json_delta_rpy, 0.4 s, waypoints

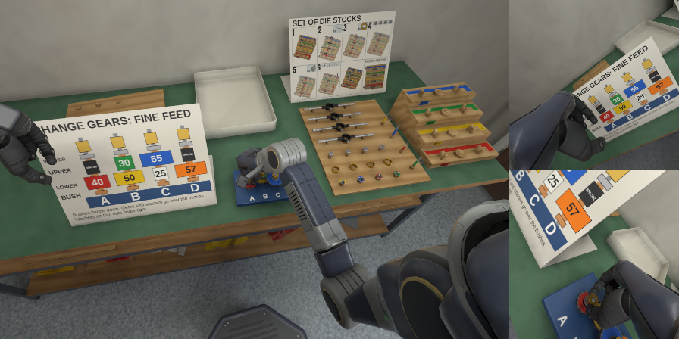R 505 -102 57, -1 0 -100, 90 43 -1, 4, tips 12 33 124, 16 60 125, 6 44 64, -10 41 57, -22 41 52. L 422 260 347, 0 0 -100, -100 0 0, 14, tips 15 -27 124, 15 -67 126, 7 -44 74, -10 -40 66, -21 -39 59. Base. Head -14 54. Camera 104 -15 682, 56 -14 -81, -25 -97 0

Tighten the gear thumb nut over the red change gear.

{"right": {"position": {"x": 1.1, "y": -1.6, "z": 0.5}, "rotation": {"roll": -0.1, "pitch": -0.3, "yaw": -15.3}, "grip": 0.00, "thumb": {"thumb_x": 8.2, "thumb_y": 29.1, "thumb_z": -13.1}, "index": {"index_x": 5.7, "index_y": -31.0, "index_z": -15.6}, "middle": {"middle_x": 0.0, "middle_y": 1.0, "middle_z": -1.5}, "ring": {"ring_x": -0.5, "ring_y": 1.8, "ring_z": -1.3}, "little": {"little_x": 0.3, "little_y": 0.2, "little_z": -0.5}}, "left": {"position": {"x": 0.0, "y": -0.5, "z": 0.1}, "rotation": {"roll": 0.1, "pitch": 0.0, "yaw": 0.0}, "thumb": {"thumb_x": -0.1, "thumb_y": -0.1, "thumb_z": 0.0}, "index": {"index_x": -0.1, "index_y": 0.6, "index_z": -0.1}, "middle": {"middle_x": -0.1, "middle_y": 0.7, "middle_z": 0.0}, "ring": {"ring_x": -0.1, "ring_y": -0.4, "ring_z": -0.2}, "little": {"little_x": -0.4, "little_y": -0.5, "little_z": -0.8}}}
